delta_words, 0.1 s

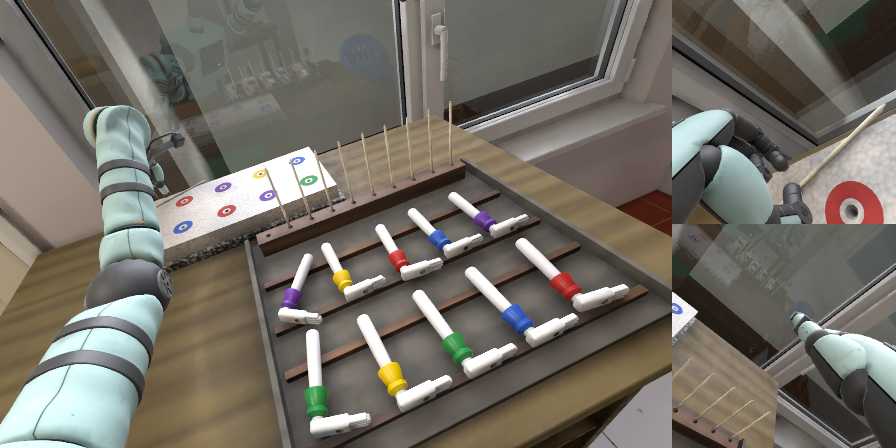R 91 89 397, -3 97 24, -12 -24 96, 25, tips 46 87 63, 22 121 81, 3 129 86. L -448 320 586, 1 100 0, 65 0 -76, 6, tips 14 -26 90, 15 -53 92, 5 -37 62. Base. Head 32 20. Camera 384, -13 63 77, 98 20 0

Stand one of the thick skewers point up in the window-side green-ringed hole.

R right 0 close 1t501500500i500500501m500500501 L left 1 down 2 near 1 open 1t500500500i500499500m500500500 B500500500 E499500
